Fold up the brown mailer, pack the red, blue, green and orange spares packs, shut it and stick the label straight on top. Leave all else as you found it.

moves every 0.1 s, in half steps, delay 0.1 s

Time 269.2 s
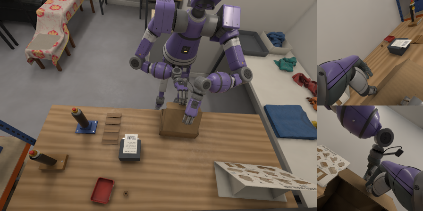C556 R558686379508557418505418443000t515542623i521551626m504550625r487551622e482681460 L557685354497600492532509594031t515476625i521430625m504430625r487430622e638645407

R497538472 L500502500
R497530482t502511496i500493497m501496498 L500516500t500500499
R498526497t503521491i499487494m501494497e500500497 L500532500
R499526508t504526488i498484493m501493497e500500503 L500542500t500501500
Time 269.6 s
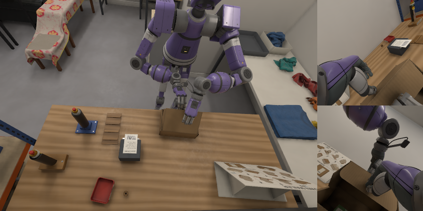C556 R557693375508557418506418443000t514543623i522550625m504549624r488551621e483681459 L558687354497600492532509594030t515475624i521430625m504430625r487430622e638647408

R500530513e503502508 L500542500
R501536514e504504512 L500540500
R501538514m500493496e506506511 L500540500t500503501
R501536512t503515493i498488495m500495498e506506508 L500536500t500504501
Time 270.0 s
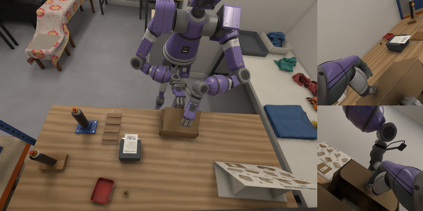C556 R558700378508557418506418443000t514546622i522551625m505549625r488551621e483682461 L557695354497600492532509594028t515473624i521430625m504430625r487430622e637650410

R500534510t502507497i499493497m499498499 L500534500t501505501
R500526507t501498500i500498500m499501501 L500530503
R500520507t501498500i501499500 L501530502t501506501
R499514508 L500532500t501507502
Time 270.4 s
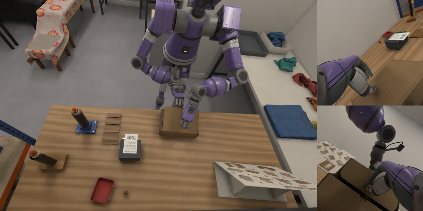C556 R558706381508557419506418443000t514542623i522551626m503548625r488550621e484683463 L557700354497600491532509594027t515473624i521430625m504430625r487430622e637652411

R500504513 L500532500
R503480530t500501499m500503501 L501532502t500507502
R503458548 L501532502
R503462540m500501500 L500526500
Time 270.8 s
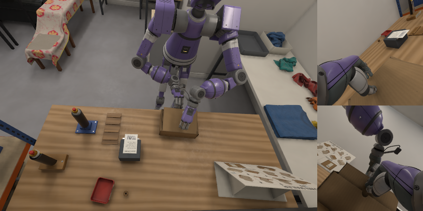C556 R558705386508557419505418443000t514541623i522551626m503550625r488551621e483683467 L557705353497600492532508594031t516476625i521430625m504430625r487430622e636655412

L501520502
R500498503 L501520502t499503500
Rt501502500i499499499 L502522499
Rm501499500 Lt498502499
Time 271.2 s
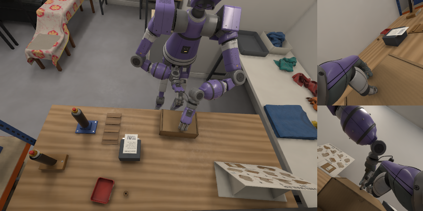C556 R558702390508557419506418443000t514541623i522550626m503550625r488551622e482682468 L557709353497600492532509594033t516478625i521430625m504430625r487430622e635656413

hold
Ri500498500 L503510500t498501499
R500500497 Lt498500500
hold
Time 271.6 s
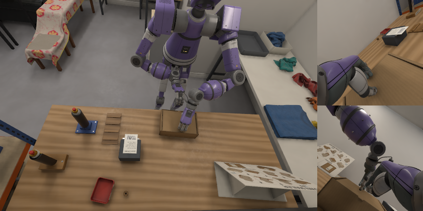C556 R558702390508557419506418443000t514542623i522551626m504550625r488551622e482682468 L557709354497600492532509594033t515478624i521430625m504430625r487430622e635656413

hold
Lt498499501
R500500497
hold
Lt498499500
hold
Rt501503500 Lt498498500
R484496489t501502500m500501499r500501500 L503494498
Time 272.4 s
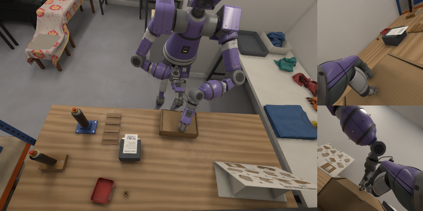C556 R559701390508557418505418443000t514541623i522551626m504550625r488551622e482682468 L557709354497600492532508594032t515477625i521430625m504430625r487430622e635656413

R450488470500502500500t501495501i500507501m500508500r500508501e462478486 L503462498e507480490
R421482454498504501500t501486501i500513501m500518502r500514500e441464481 L500444497e509472486
R409478451497504500500t501483501i500517501m500513500r500517500e435456483 L500464500t501500500
R409480451i499513499m500511499 L498490501
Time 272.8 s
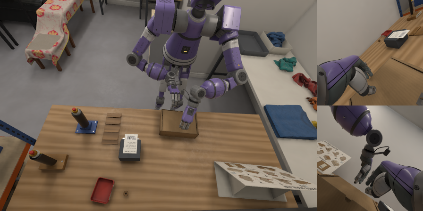C556 R547699383506557418505418443012t515533624i522559627m504562626r487561622e476678466 L558702353497600491532509594030t513475625i521430625m504430625r487430622e637653411

R410478450497502500500m500505499
R410480450498504501500
R410480450498504501500
R409480451497504500500
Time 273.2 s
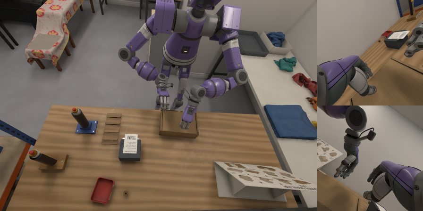C556 R525694371505556417504417445030t515524625i521569626m504569625r487570622e461666463 L557701353497600491532509594030t514475625i521430625m504430625r487430622e637652411

R410480450e458452491
R410478450497504500500e462452489
R411480451
R410480450500504500500
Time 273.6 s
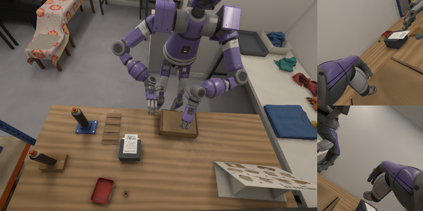C556 R507689361503554416502416446030t515524625i521569626m504569625r487570622e453657462 L557702354497600492532509594030t514475625i521430625m504430625r487430622e637652411

R407478449498504501500
R411480451498504501500
R411480451497504500500
R429484461
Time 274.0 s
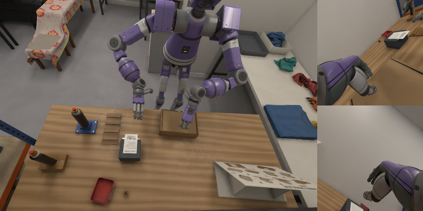C556 R487685350501553415501415447030t515524625i521569626m504569625r487570622e449650461 L557701353497600491532509594030t514475625i521430625m504430625r487430622e637652411

R463490480
hold
R500500500
hold
R500518500e505504494
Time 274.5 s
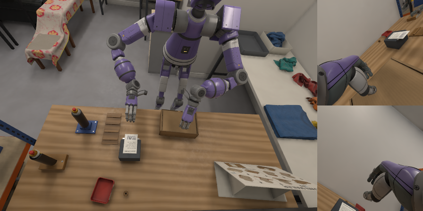C556 R482683347501553415500415447030t515524625i521569626m504569625r487570622e448649460 L558701354497600491532509594030t514475625i521430625m504430625r487430622e637652411

R500552500e516522491
R501580502e526538488
R501590502
R500586500
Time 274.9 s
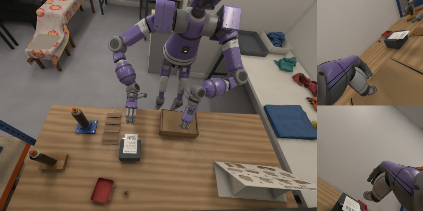C556 R482695347501553415500415447030t515524625i521569626m504569625r487570622e453655458 L557702354497600492532509594030t514475625i521430625m504430625r487430622e637652411

R500592500
R501576484
R501548454
R500520440
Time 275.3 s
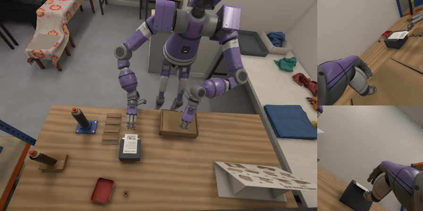C556 R482712345501553415500415447030t515524625i521569626m504569625r487570622e462664452 L557701354497600491532509594030t514475625i521430625m504430625r487430622e637652411

R500506453
R500502473t500506500i500495500m500495500r500495500
R500500483
R500500487t500506500i500494500m500495500r500494500
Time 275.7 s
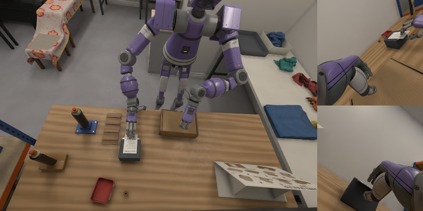C556 R482714336501553415500415447025t515527625i521567626m504567625r487567622e467665446 L557701353497600491532509594030t514475625i521430625m504430625r487430622e637652411

R500500493t500505500i500494500m500495500r500494500
Rt500505500i500494500m500495500r500494500
Rt500505500i500494500m500495500r500494500
Rt500505500i500494500m500495500r500494500
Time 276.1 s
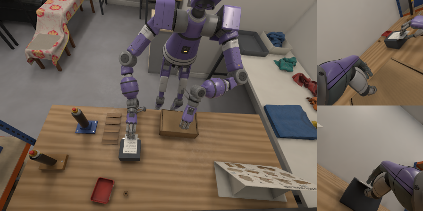C556 R482714335501553415500415447011t515533625i521559626m504560625r487560622e467665445 L557702353497600492532509594030t514475625i521430625m504430625r487430622e637652411

Rt500505500i500494500m500495500r500494500
Rt500505500i500494500m500495500r500494500
Rt500506500i500498500m500495500
Rt500504498i500495498m500499499r500495500
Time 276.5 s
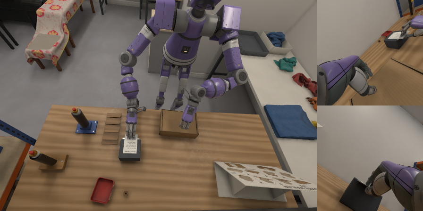C556 R482713335501553415500415447003t515537625i521555627m504555626r487553622e467665446 L557701354497600491532509594030t514475625i521430625m504430625r487430622e637652411

Rt501511496i499492497m500497498r500498499
Rt501518493i499490496m500496497r501496498
Rt502520492i499491496m500496498
Ri499491496
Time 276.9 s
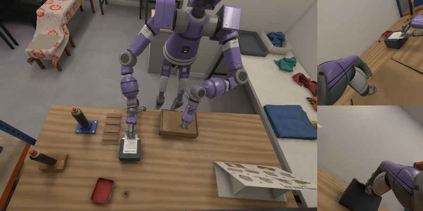C556 R482713335501552415500415448000t515539624i521552626m504553625r487551622e467665445 L558701354497600491532509594030t514475625i521430625m504430625r487430622e637652411

Rt502516494i499490496
Ri500490495
Ri500490495 L500500500
hold
hold
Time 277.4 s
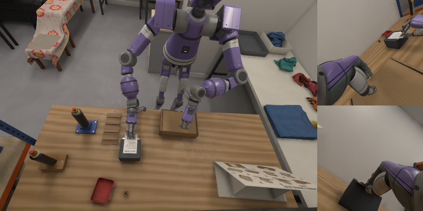C556 R482713335501552415500415448000t515540624i521552626m504553624r488551622e467665445 L558702354497600491532509594030t514475625i521430625m504430625r487430622e637652411

R500498503
R499488506
R500482507
R501474512
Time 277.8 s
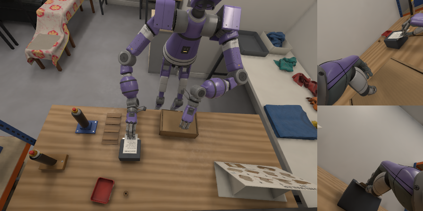C556 R482710335501553415500415447000t515540624i521550625m504552624r488550621e465664447 L558702353497600492532509594030t514475625i521430625m504430625r487430622e637652411

R500454513
R500436510i499493496
R499426506t503512496i499496498m500499500
R500428503t504510497i500498499m500501500
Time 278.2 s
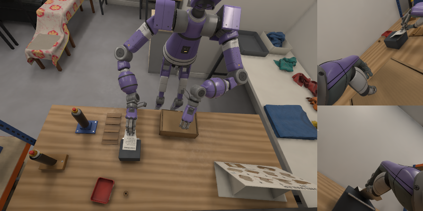C556 R482699337501553415500415447000t513541624i521548625m504552624r488549621e458659452 L558701354497600491532509594030t514475625i521430625m504430625r487430622e637652411

R500424500e469464508
R502430499t505511496
R500454500m500499500
R500484500
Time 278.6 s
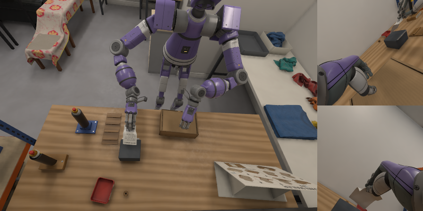C556 R483685337501553415500415447000t514541624i521548625m504553624r488549621e453653454 L558701354497600491532509594030t514475625i521430625m504430625r487430622e637652411

hold
hold
R539494519499500506500 L540498503502504499500
R576486538501500512500 L579494506504506499500
